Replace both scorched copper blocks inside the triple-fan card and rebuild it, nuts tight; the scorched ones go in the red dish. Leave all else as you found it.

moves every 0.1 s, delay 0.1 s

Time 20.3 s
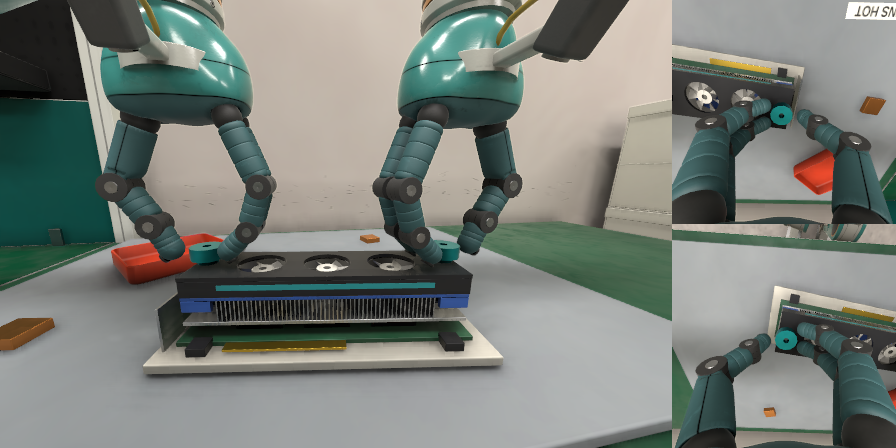C512 R522513296500600500403500474029t500477645i512523646m488522646e596444294 L474512296501600500400501490028t500523646i512478646m488478646e401471295

hold
Rt500504500i500496500m500497500 L500501500t500495500i500503501m500503501
R500501500500499500500 Li500504501m500504501
Rt500504500i500495500m500496500 L500501500500499500500t500494500m500505500
R500501500500499500500t500504500i500495500m500496500 Lt500494500i500505500m500506500
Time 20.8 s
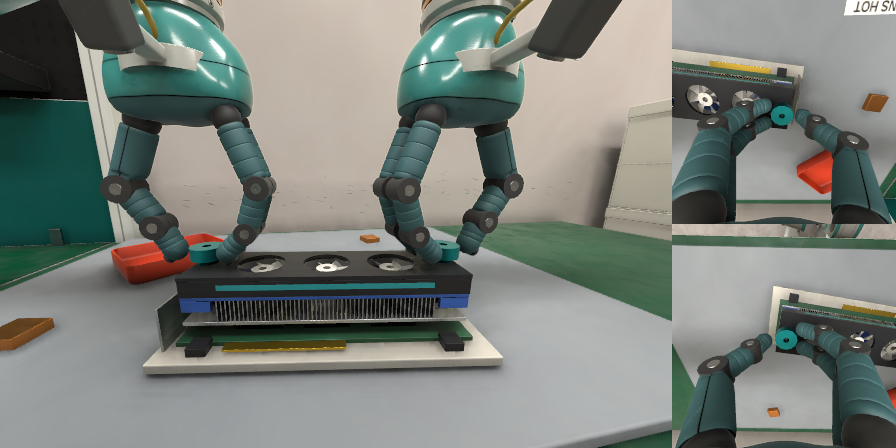C512 R522513296500600500403500475025t500479645i512520646m488521646e596444294 L474513296501600500400501491023t500520646i512479647m488479647e400471295

R500500500500498500500t500504500i500496500 L500500500500498501500t500494500i500506500m500506500
R500500500500496500500t500504500i500495500m500496500 L501500500500496501500t500500499i500501500m500506500
R500500501500489500500t500501499i500499499m500499500 L501500500500489500500t500497499i500503499m500503499
R500500501500479500500t500505498i500496498m500497499 L500501499500479499500t500492496i500506497m500504497
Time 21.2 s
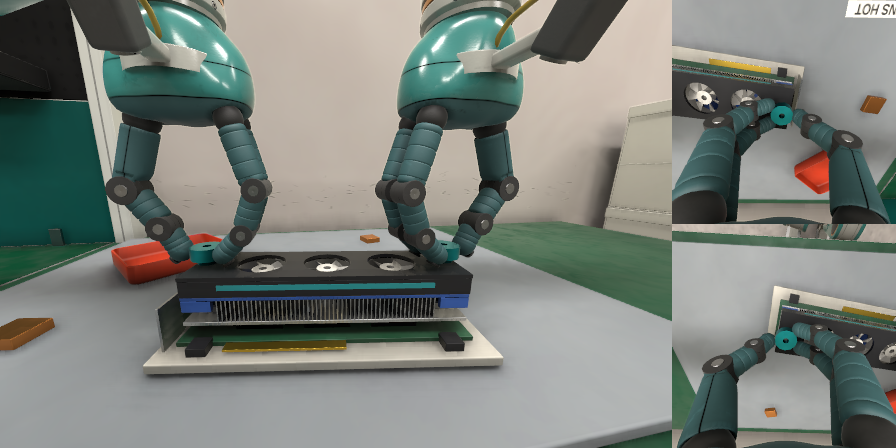C512 R522513296500600500404500472018t500482646i512517647m488518646e596445294 L474513296500600500401500488017t500517647i512482648m488484648e401471295

R500500501500465500500t500509496i500493497m500494498 L500501499500465499500t500487495i500508497m500506497e499495499
R500500501500452500500t500510496i500492497m500493497e499504501 L500500499499453500500t500490497i500506498m500505498
R500500501500447500500i500491498 L501499499499447500500t500491497
R499499500500446500500m500493498 L501500499500445499500t500491497i500507498m500506498
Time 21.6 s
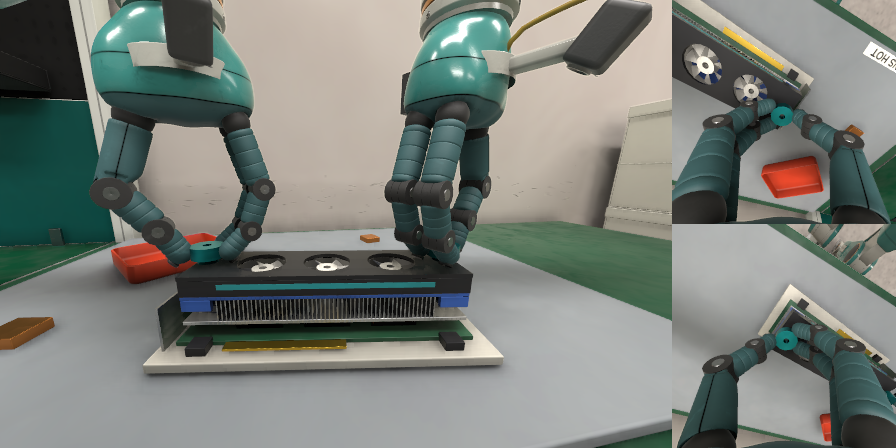C512 R522513297500600499430500429016t500484645i512517646m488517646e596446295 L474513296500600500419500442016t500517645i512483647m488484646e401469295

R499499500500446499500e499504502 L502500500500445499500t500489496
R499500500500445499500i500492497 L502499500500446500500t500488495i500508497m500507497e502493501
R499500500500445500500 L502499500500446500500i500509497
R499500500500446500500 L502500501500445499500
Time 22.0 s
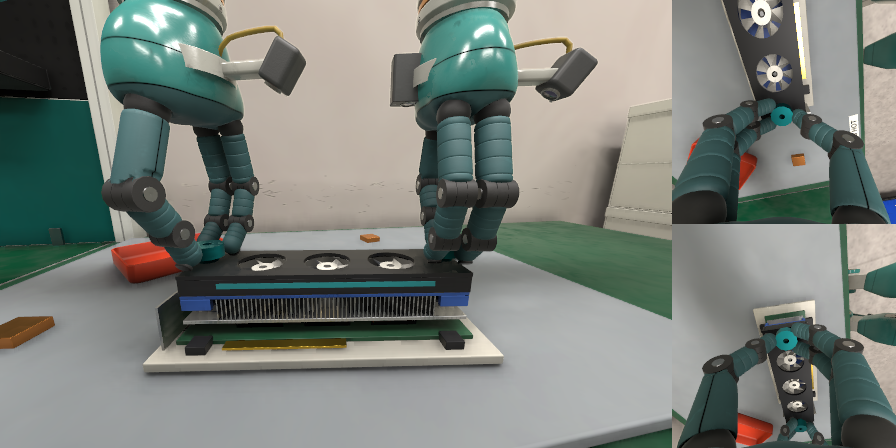C512 R521513297501600500505500400016t500484645i512516647m488517646e596448296 L474512295500600500488500401015t500516646i512483647m488485646e401467295

R499500500500446500500 L502500501500445499500
R500500500500445500500e500504501 L502499501500446500500e500492500
R500500499500445500500 L502499502500446500500
R500500499500446500500 L501500502500445499500
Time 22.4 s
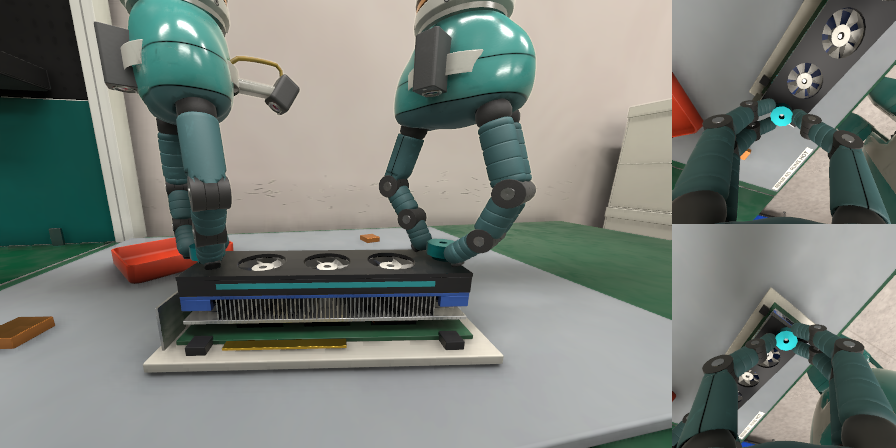C512 R521513297500600500577500436016t500484645i512516646m488517646e596452296 L475512295500600500565500424015t500516645i512483647m488484646e401465295

R500500499500446500500 L501499502500445499500
R500500499500445500500e499504501 L501499502500446500500
R500500499500445499500 L500500502500446500500e500492499
R501500499500446499500 L500499502500445500500
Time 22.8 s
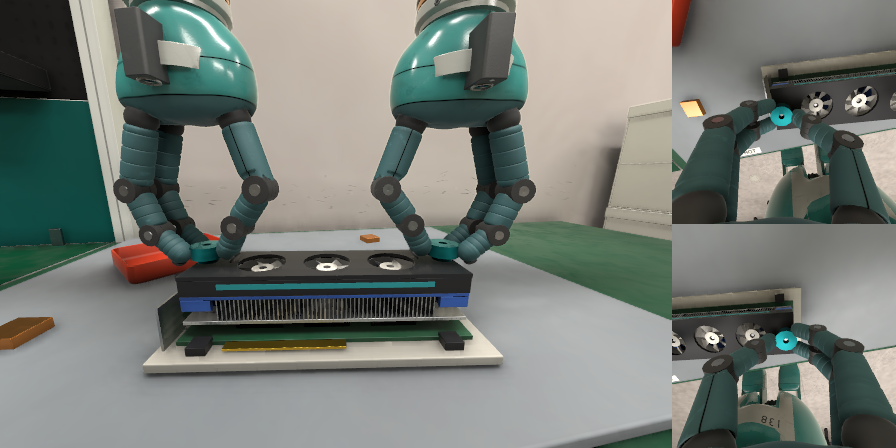C512 R521512296500600500599500513016t500484645i512516646m488517646e596454297 L475512296500600500600500496015t500516645i512483647m488484646e401463295

R501500500500446500500 L500499502500445499500
R501500500500445500500 L499500502500445499500
R501500500500445500500 L499499502500446500500
R501500500499446500500e501504500 L499499501500446500500e500493499
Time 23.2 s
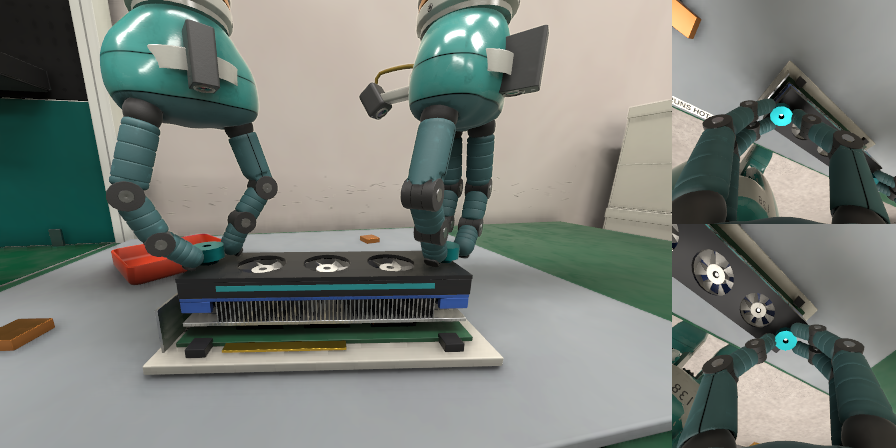C512 R521513296500600500558500581016t500483645i512515646m488516646e596457297 L475513296500600500571500571015t500516645i512483647m488484646e400461294

R501500500500446499500 L499500501500446500500
R501500500500445499500 L499499501500445500500
R501500500500445500500 L499499500500445499500e497491497
R501500501499446500500 L499500500500446499500
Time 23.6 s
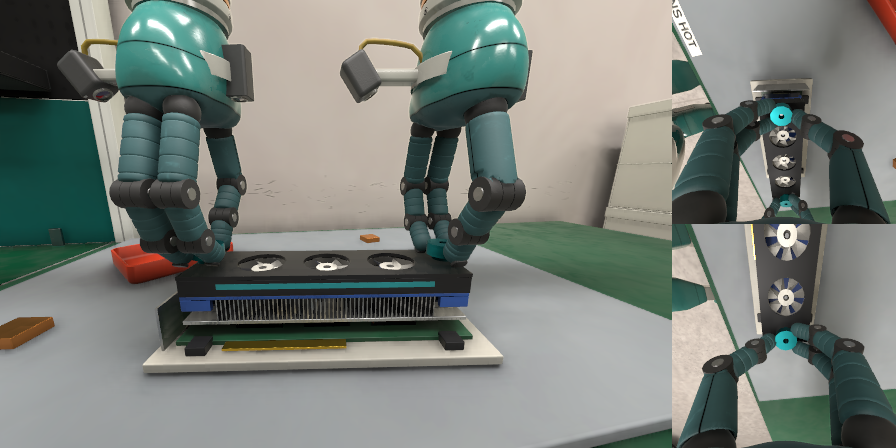C512 R521513296500600500479500598016t500483645i512515646m488516646e596459298 L474512297500600500496500600015t500516645i512482647m488484646e400458294

R501500501500446499500e501502500 L499499500500446500500
R501500501500446499500 L499499499499446500500
R501500501500445500500 L499500499500445499500
R501500501499449500500 L500500499500449499500
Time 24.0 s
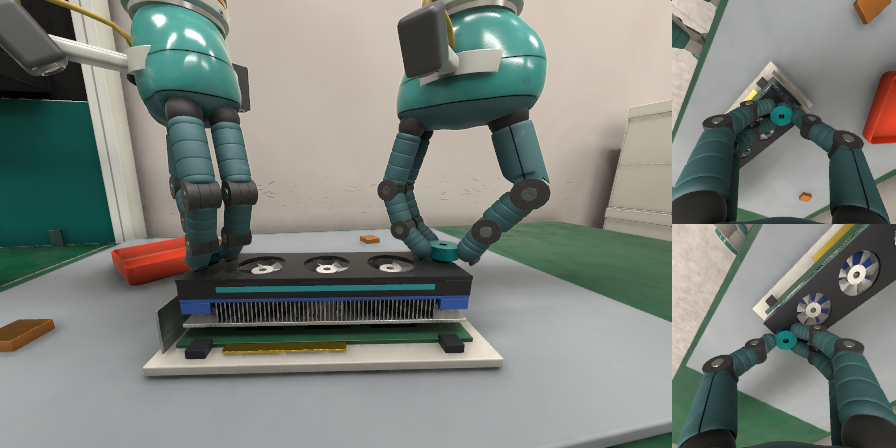C512 R522513296500600500414500552016t500483645i512516646m488516646e596461298 L474513296500600500424500565015t500516645i512483647m488484646e399455293

R500500501500468500500 L500499499500469500500
R500500500 L500499500500489500500
hold
R500500500500500499500
